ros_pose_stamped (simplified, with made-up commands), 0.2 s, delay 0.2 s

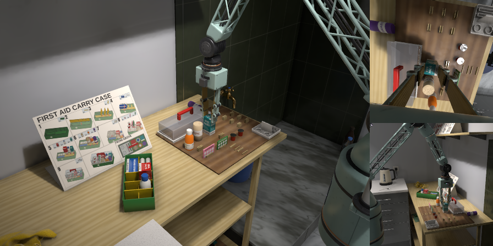R 729 56 104, 0 0 -100, -100 0 0, 44. Camera -123 1015 847, 62 -58 -52, -69 -73 0
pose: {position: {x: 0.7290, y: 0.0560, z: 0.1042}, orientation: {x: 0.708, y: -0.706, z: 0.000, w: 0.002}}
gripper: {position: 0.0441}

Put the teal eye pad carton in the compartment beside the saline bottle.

pose: {position: {x: 0.7288, y: 0.0562, z: 0.1121}, orientation: {x: 0.708, y: -0.706, z: 0.000, w: 0.002}}
gripper: {position: 0.0401}
